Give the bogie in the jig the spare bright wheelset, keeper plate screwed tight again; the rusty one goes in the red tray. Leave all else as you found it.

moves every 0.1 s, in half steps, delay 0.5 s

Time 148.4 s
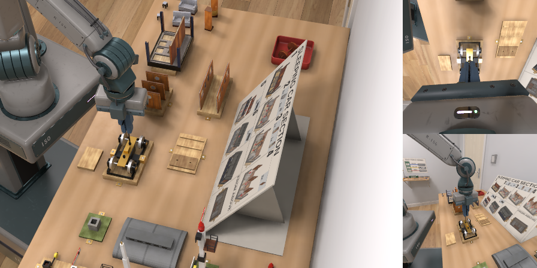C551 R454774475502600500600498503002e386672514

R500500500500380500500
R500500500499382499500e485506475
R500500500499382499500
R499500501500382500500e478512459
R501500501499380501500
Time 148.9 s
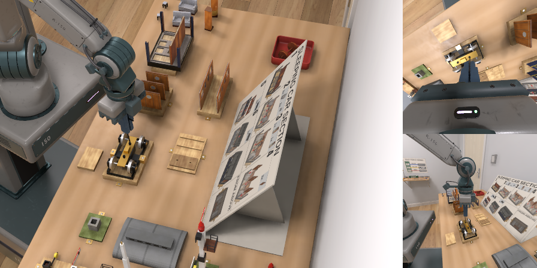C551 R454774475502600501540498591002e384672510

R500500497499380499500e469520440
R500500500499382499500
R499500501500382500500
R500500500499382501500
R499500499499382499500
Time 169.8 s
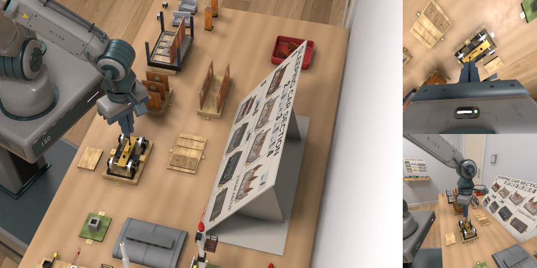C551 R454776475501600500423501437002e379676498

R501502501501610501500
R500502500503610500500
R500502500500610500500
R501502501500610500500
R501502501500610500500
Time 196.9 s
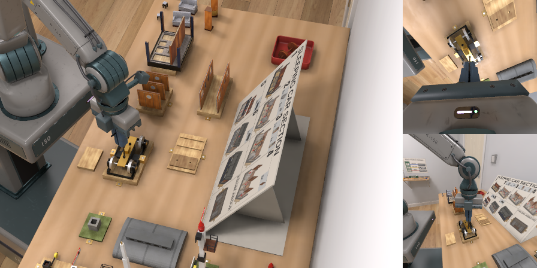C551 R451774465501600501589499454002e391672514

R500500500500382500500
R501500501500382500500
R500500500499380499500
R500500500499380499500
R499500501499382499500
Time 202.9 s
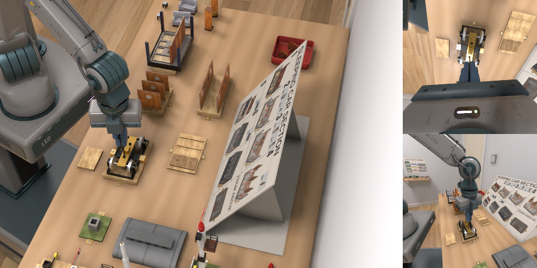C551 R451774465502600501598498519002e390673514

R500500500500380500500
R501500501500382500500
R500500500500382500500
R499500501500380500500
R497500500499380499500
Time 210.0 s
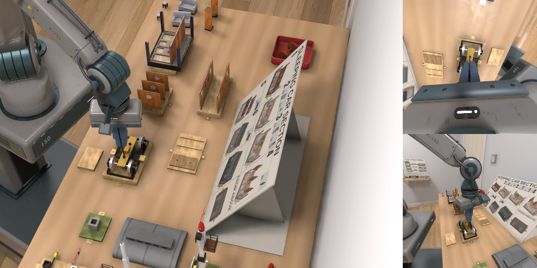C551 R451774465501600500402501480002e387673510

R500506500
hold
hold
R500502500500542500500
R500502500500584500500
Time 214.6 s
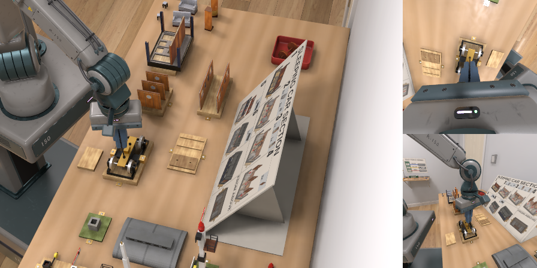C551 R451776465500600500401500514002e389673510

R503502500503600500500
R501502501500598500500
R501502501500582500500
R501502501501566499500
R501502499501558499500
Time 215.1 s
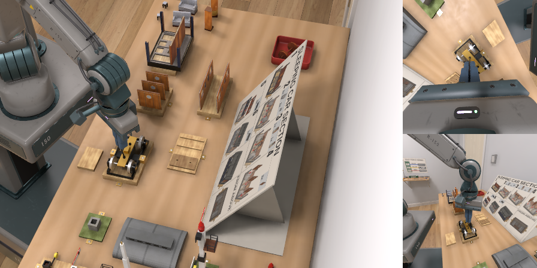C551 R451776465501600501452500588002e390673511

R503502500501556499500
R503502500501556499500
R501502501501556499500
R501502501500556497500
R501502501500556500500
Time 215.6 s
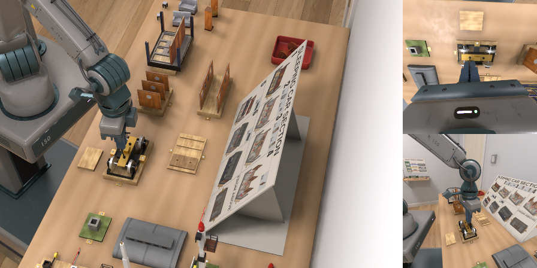C551 R451776465501600501531499595002e391673512

R503502500501556499500
R501502499501554499500
R501502501500542497500
R501502501500528497500
R501502501500522497500
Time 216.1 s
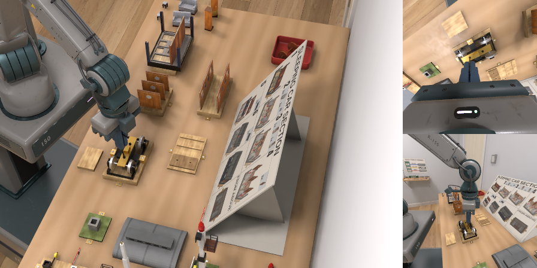C551 R451776465501600501570499571002e391673513

R501502501500520497500
R501502501500520497500
R501502501500522497500
R500502500500522497500
R500502500500520497500
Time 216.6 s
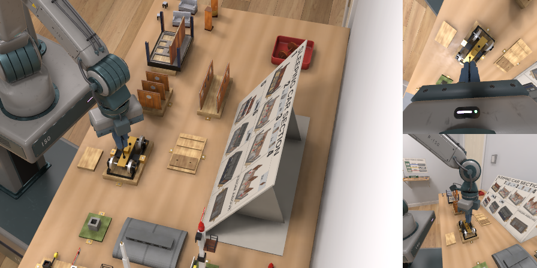C551 R451776465500600501591499541002e392673513

R501502501500520497500
R500500500500496500500
hold
hold
hold
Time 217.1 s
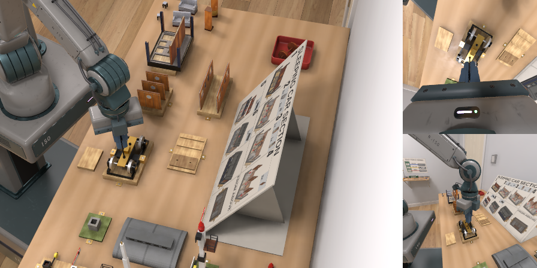C551 R451776465501600501597499525002e392673514

hold
R501500501500478500500
R501502501500460500500
R501502501500472500500
hold
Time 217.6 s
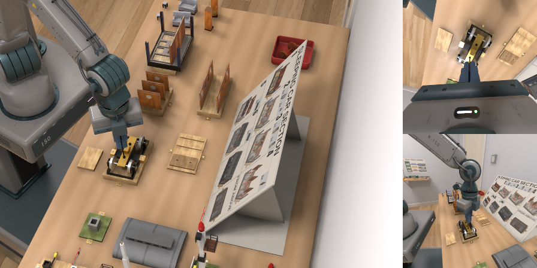C551 R451776465501600501597499525002e392673514

R501502501501498499500
hold
hold
R501502501500500500526
hold
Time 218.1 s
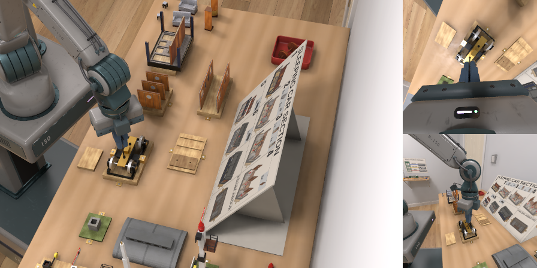C551 R451776465500600501590500543002e392673513

hold
R499500499
hold
hold
hold
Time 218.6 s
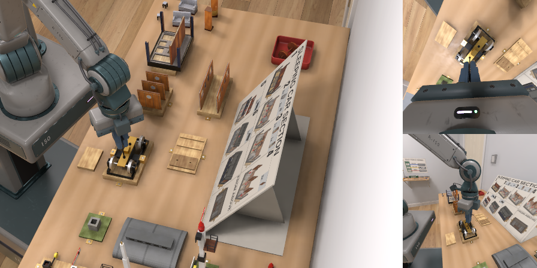C551 R451776465500600501590500544028e392673513

R500500500494516497500
R499504501486534495500
R499506504483544495500
R501508504480550495500
R503510503479556496500
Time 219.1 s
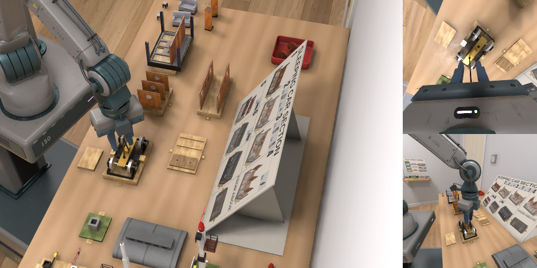C551 R451776465500600501590499544028e392673513

R501510504479558499500
R501510501479558502500
R500510500479558505500
R501510499479558507500
R503508497478558509500
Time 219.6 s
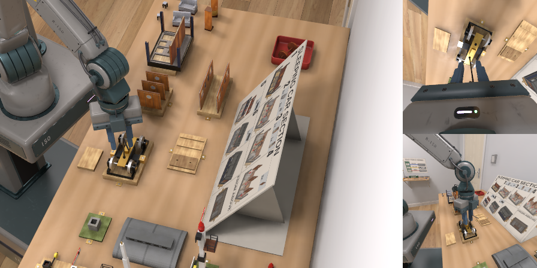C551 R451778466502599486600499509028e390672519

R501508499480558512500
R500508497482558513500
R499508496483556514500
R497508497485554516500
R499506499489548514500
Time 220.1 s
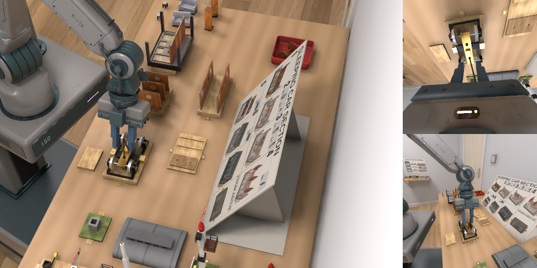C551 R451781466483593469587500451028e398673517

R499504499493538513500
R499502499496522507500
hold
hold
R500500500500500500472
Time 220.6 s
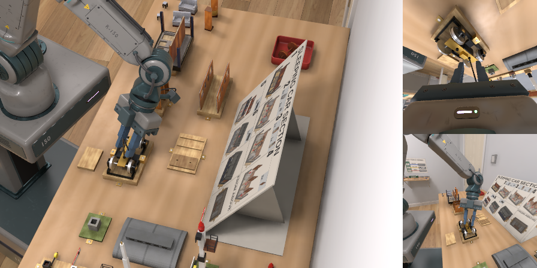C551 R451783465457585471556500417028e413680510

hold
hold
hold
hold
hold
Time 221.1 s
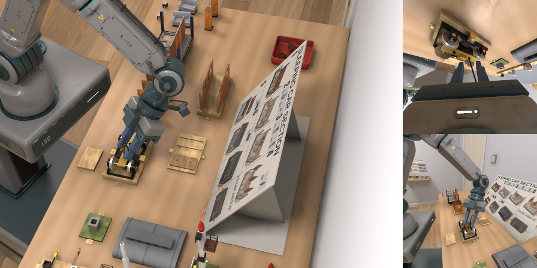C551 R451783465449582475543500410027e416681509

R500496500
R500492500501498499500
R499482499510494493500
R494476500521490484500
R480476509532482472500
R468482522542476465500
R457490533547474459500
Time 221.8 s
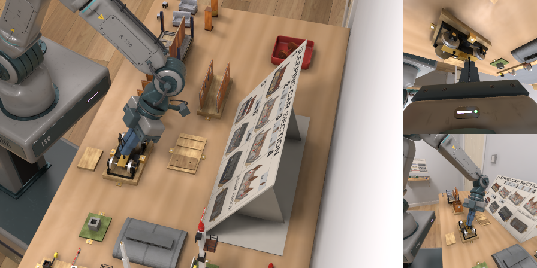C551 R451782465449583475544500410002e416681509

R451498542550474459500
R449506545550474459500
R451514545549474461500
R457524542549474461500
R461534538550474459500
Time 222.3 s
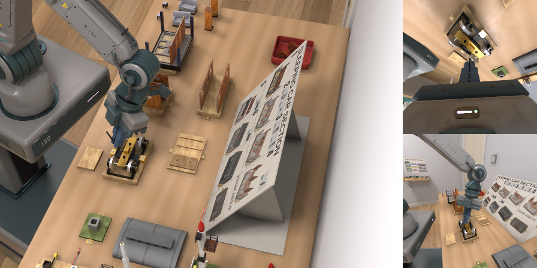C551 R445777469476597497561513422002e397674514

R464542535550474459500
R469544529549474461500e509526404
R482544519546474461500
R492542509543476464500
R497536503531482474500
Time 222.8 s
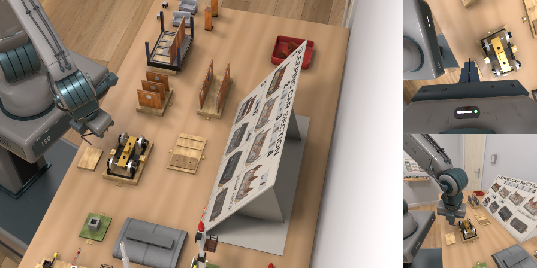C551 R432782481509591540583515447002e388672513

R500526500518488484500
R501516501
R500510500
hold
hold
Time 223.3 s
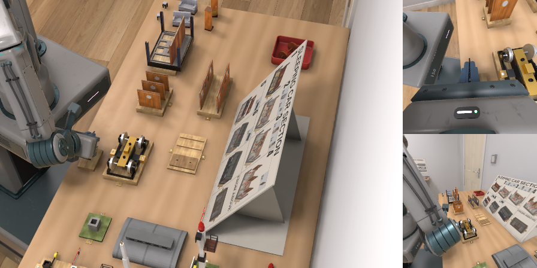C551 R428794485522563575595502470002e392683485

R500500500500500500500
R500500500
R500500500500500500524
hold
hold
hold
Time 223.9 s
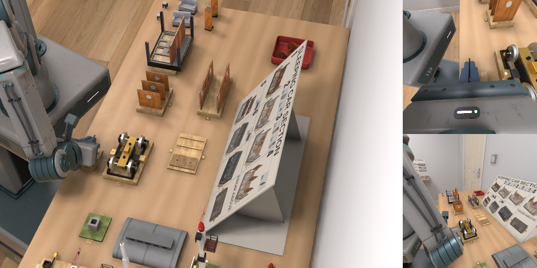C551 R428796485522560577596500472002e392686481

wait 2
R500492497500500500540
R499482496500500500540
R497466489499500499540
R493448479500500500521
R491430469
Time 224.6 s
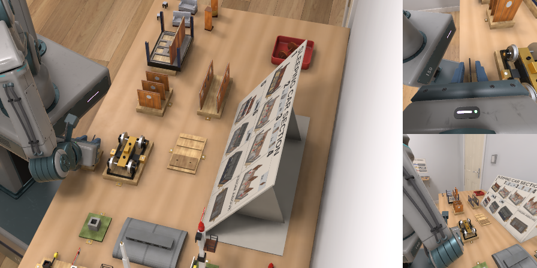C551 R428796485522560577596500472026e392686481

R489420462
R489418462
R491422463
R491440472
R494460480
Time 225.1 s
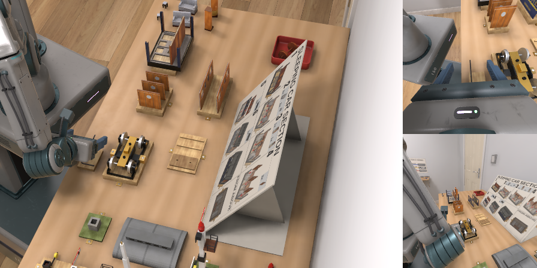C551 R426782479522560577596500472080e390682487

R497480492
hold
hold
hold
hold
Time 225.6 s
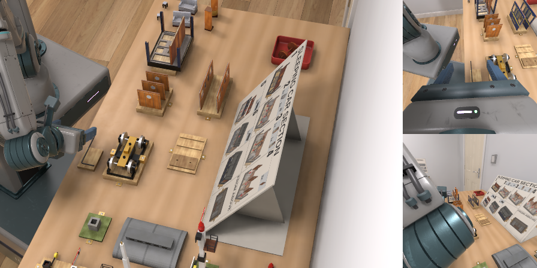C551 R424767472522560577596500472080e387678493

hold
hold
hold
hold
hold
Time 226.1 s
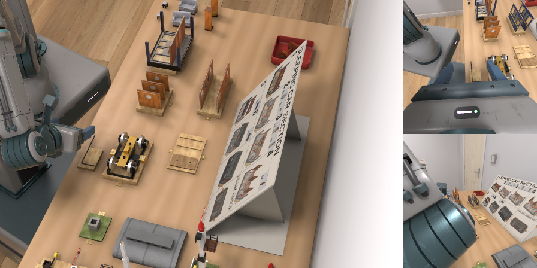C551 R424766472522560577596500472080e387678493

hold
hold
hold
hold
hold
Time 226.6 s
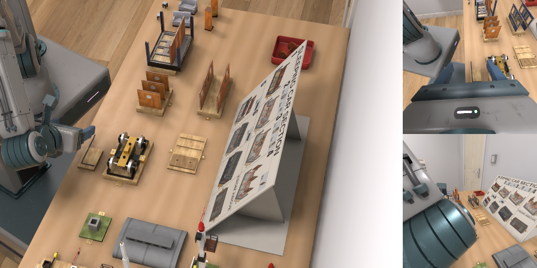C551 R424766472522560577596500472080e387678493

done
